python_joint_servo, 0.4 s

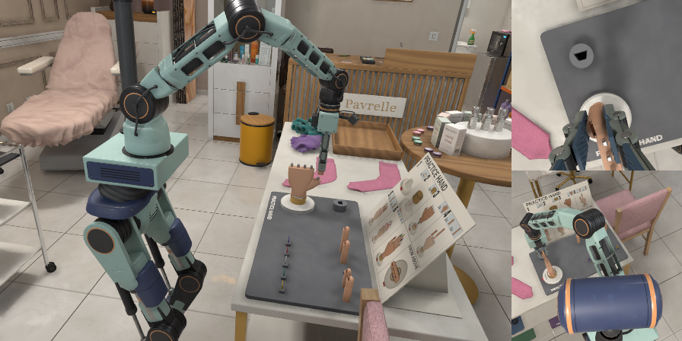R joints 2 45 35 87 -29 57 41, 552 197 183, 0 0 -100, -1 -100 0, 20. Torso joints 400. Base. Camera 497 -1003 693, -13 90 -42, 99 16 5
arm.servo_j([0.041, 0.788, 0.610, 1.521, -0.509, 0.994, 0.722])
arm.gripper.move(0.020)
torso.move(0.400)
base.move(0.000, 0.000, 0.000)

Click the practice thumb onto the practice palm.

arm.servo_j([0.047, 0.779, 0.609, 1.551, -0.512, 0.965, 0.728])
arm.gripper.move(0.000)
